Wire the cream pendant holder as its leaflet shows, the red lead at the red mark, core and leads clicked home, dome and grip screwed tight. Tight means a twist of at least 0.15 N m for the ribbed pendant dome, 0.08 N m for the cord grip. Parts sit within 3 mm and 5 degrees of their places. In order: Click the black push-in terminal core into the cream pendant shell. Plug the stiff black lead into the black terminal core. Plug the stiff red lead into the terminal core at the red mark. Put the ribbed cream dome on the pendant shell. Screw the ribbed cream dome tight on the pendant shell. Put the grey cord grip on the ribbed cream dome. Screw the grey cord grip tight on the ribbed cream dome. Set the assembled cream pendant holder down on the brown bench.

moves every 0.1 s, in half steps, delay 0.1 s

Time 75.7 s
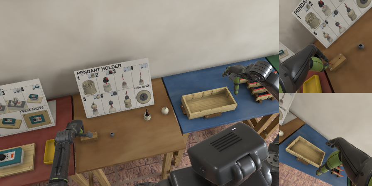C553 R602712417500600499478501598096t515488623i521606624m504606625r487607622l472604602e663706363 L411762379499600507505507400000t515462625i517446626m507456574r490460566l479461560e422707277

Lt500496498i500505498m500500499r500500499l500500498
Li501505498m500500497r500500497
Li501505499l500500497
Lt501496499m500500497r500500497
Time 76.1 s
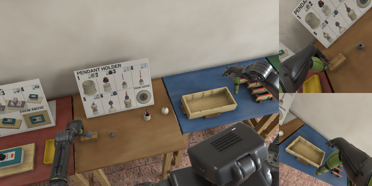C553 R602712417500600499478501598096t515488623i521606624m504606625r487607622l472604602e663706363 L411762379499600507505507400000t515461624i517447625m507456572r490460564l479461558e422707277

Lm500500498r500499498l500499498
L501494499
L501484499
L501468499
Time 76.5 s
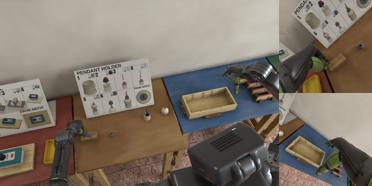C553 R602712417500600499478501598096t515488623i521606624m504606625r487607622l472604602e663706363 L411761379499600506505506400000t515461624i517447626m507456569r490459561l478460556e422707277

L501450499
L504434498
L510416498
L523408502499500499500
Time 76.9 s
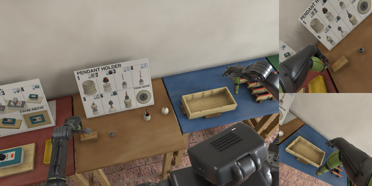C553 R602712416500600499478501598096t515488623i521606624m504606625r487607622l472604602e663706363 L411752379499600507505507400000t515462624i517447626m507456569r490459561l478460556e422705277

L557428507
L591462512
L611484514499500499500
L611494514
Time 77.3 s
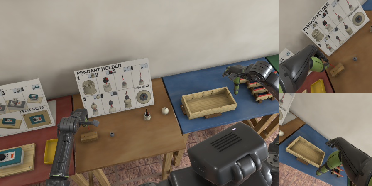C553 R602712416500600499478501598096t515488623i521606624m504606625r487607622l472604602e663706363 L425738381500600506505506400000t515462624i517447626m507456569r490459561l478460556e422704279

L611500514e504520542
L612502513499502499500
L612502513
L609502513499500499500
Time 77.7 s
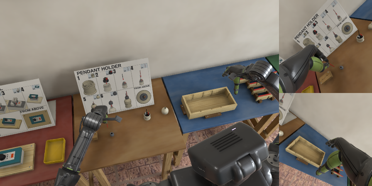C553 R602712417500600499478501598096t515488623i521606624m504606625r487607622l472604602e663706363 L449738384500600505505505400000t515462624i517447626m507456569r490459561l478460556e422709287

L609500513499500499500
L611502511
L609502513
L611502514499500499500
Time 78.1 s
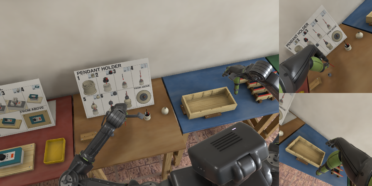C553 R602712417500600499478501598096t515488623i521606624m504606625r487607622l472604602e663706363 L473739387501600504505504400000t515462624i517447626m507456569r490459561l478460556e427717303

L611502514
L608504517
L604506527499502499500e563512587
L590508541
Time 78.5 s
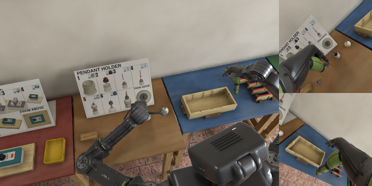C553 R602712417500600499478501598096t515488623i521606624m504606625r487607622l472604602e663706363 L497740392501600503505503400000t515462624i517447626m507456569r490459561l478460556e438723323

L550512567499500499500
L506518583
L477522574
L465522555
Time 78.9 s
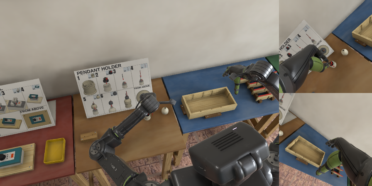C553 R603712417500600499478501598096t515488623i521606624m504606625r487607622l472604602e663706363 L505744407502600501505501400000t515462624i517447626m507456569r490459561l478460556e449724336

L467522529
L475522509
L484514499
L494504497
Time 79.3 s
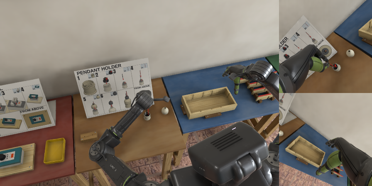C553 R603712417500600499478501598096t515488623i521606624m504606625r487607622l472604602e663706363 L500748413502600502505501400000t515462624i517447626m507456569r490459561l478460556e449726336

hold
hold
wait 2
L497498497
L496498496
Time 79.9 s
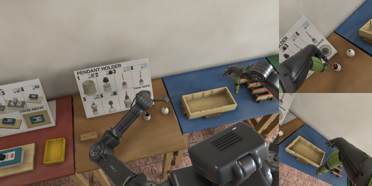C553 R603712417500600499478501598096t515488623i521606624m504606625r487607622l472604602e663706363 L499749413502600502505502400000t515462624i517447626m507456569r490459561l478460556e449726335

hold
L497498497
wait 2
L499498499
L500500503
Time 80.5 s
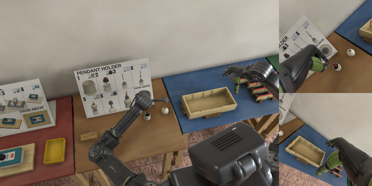C553 R603712417500600499478501598096t515488623i521606624m504606625r487607622l472604602e663706363 L499749413502600502505502400000t515462624i517447626m507456569r490459561l478460556e448726334

L500502506
L500504508
L500504508
L499506504
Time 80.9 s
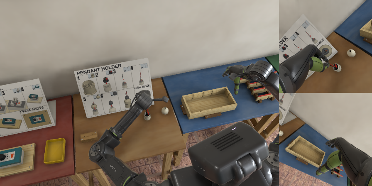C553 R603712417500600499478501598096t515488623i521606624m504606625r487607622l472604602e663706363 L499750414502600502505502400000t515462624i517447626m507456569r490459561l478460556e449726335

L496508502500500500500
L496508496
L497506492
L497504489
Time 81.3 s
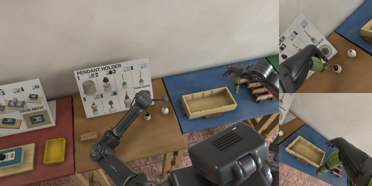C553 R603712417500600499478501598096t515488623i521606624m504606625r487607622l472604602e663706363 L499752415502600502505502400000t515462624i517447626m507456569r490459561l478460556e449727335

L497504489
L497502492
L498502496
L500504497
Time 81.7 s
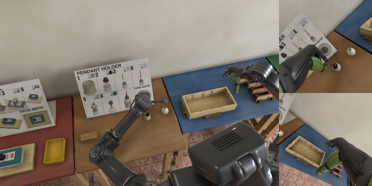C553 R603712417500600499478501598096t515488623i521606624m504606625r487607622l472604602e663706363 L498753413502600502505502400000t515462624i517447626m507456569r490459561l478460556e449728334

hold
hold
Lt501497499m500500499
Lt501498500i500502500
Lt500501500i500499500m500500501
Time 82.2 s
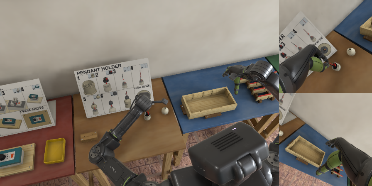C553 R603712417500600499478501598096t515488623i521606624m504606625r487607622l472604602e663706363 L498754413502600502505502400000t515462624i517447626m507456569r490459561l478460556e449728334

Lt500502500i500498500m500500501
Lt500504500i500495500
Lt500510500i498483501m500500501r500500501l500500501
Lt500511500i497480500m500500503r500500502l500501502
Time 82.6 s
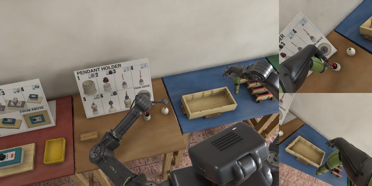C553 R603712417500600499478501598096t515488623i521606624m504606625r487607622l472604602e663706363 L498754413502600502505502400000t515465624i517448626m507456570r490459561l478460556e449728334

Lt500505500i498488499m500500503r500501503l501501503
Lt500499500i500499499r500500502
Li500504499m500500502r500500502
Ll500500501
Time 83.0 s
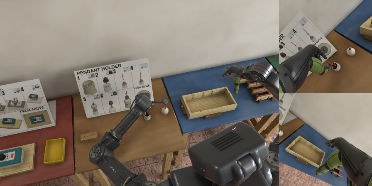C553 R603712417500600499478501598096t515488623i521606624m504606625r487607622l472604602e663706363 L498754413502600502505502400012t515472624i515433626m507456573r490460564l479461559e449728334

L499476499i500502500r500500501
L499444499
L500442497
L500470497
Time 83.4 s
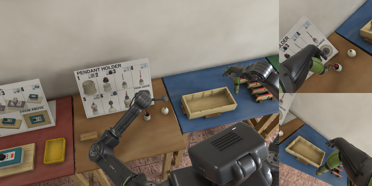C553 R603712417500600499478501598096t515488623i521606624m504606625r487607622l472604602e663706363 L498747413502600502505502400010t515471625i515436626m507456574r490460566l479461559e449726335

hold
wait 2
Lt500502500i500497500m499500501
Lt499511502i500486502m499499513
Lt499526502i503473502m498489534
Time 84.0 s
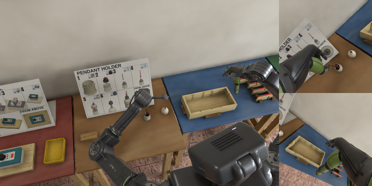C553 R603712417500600499478501598096t515488623i521606624m504606625r487607622l472604602e663706363 L498745413502600502505502400010t515471624i515435626m507456574r490460566l479461559e449724336

Lt500534499i507466499m498459546
Lt501530497i506475497m501439535
Li506486497m502452515
Lt500508498m502475501
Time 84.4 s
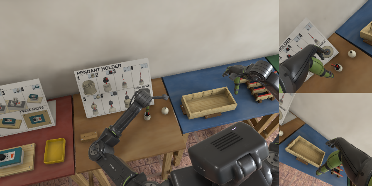C553 R603712417500600499478501598096t515488623i521606624m504606625r487607622l472604602e663706363 L498745413502600502505502400080t515504625i521400626m504419624r490460566l479461559e449724336

hold
hold
Lm500499500
hold
hold
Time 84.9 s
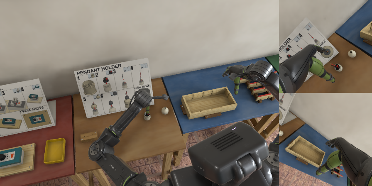C553 R603712417500600499478501598096t515488623i521606624m504606625r487607622l472604602e663706363 L498745413502600502505502400096t515513623i524396625m506394625r490460566l479461559e449724336

L514508502t500491501i500509500m500510500
L534520508t500488501i500512500m500512500e522504518
L553532514499500501500t500486501i500511500m500512500
L566538518t500487500i500511500m500512500
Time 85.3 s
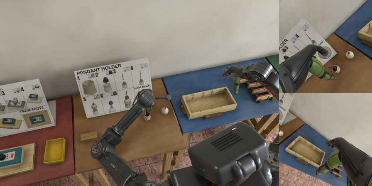C553 R602712417500600499478501598096t515488623i521606624m504606625r487607622l472604602e663706363 L503748415502600501505501400082t515502624i524407625m506404625r490460566l479461559e451725337

L577544521499500501500t500487500i500511500m500512500
L580548520500500503500t500497500i500501500m500501500
L573550519500500503500t500495500i500502500m500502500r500500499l500500499
L557550515t500499500m500501500r500500501l501500500
